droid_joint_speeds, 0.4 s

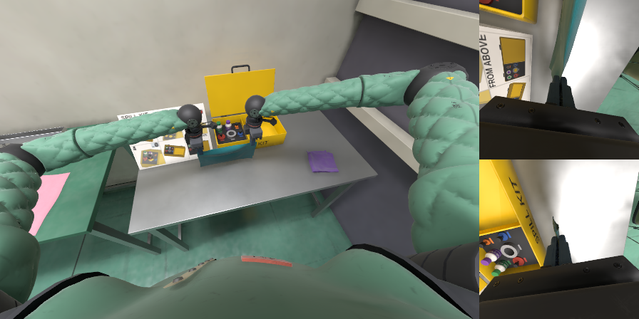R joints 89 41 -108 113 -100 73 -24, 689 -120 171, 2 0 -100, -99 -15 -2, 2. L joints 67 45 -82 118 -111 90 -10, 651 134 171, 3 0 -100, -99 -14 -3, 2. Torso joints 802. Base. Head -5 52. Camera 141 -6 753, 61 -6 -79, -9 -100 0

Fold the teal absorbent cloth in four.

[-0.22, 0.14, -0.17, 0.36, -0.76, -0.20, 0.47, 1.00, -0.24, 0.04, -0.22, 0.30, -0.67, -0.11, 0.35, 1.00, 0.001, 0.000, 0.000, 0.000, 0.00, 0.00]
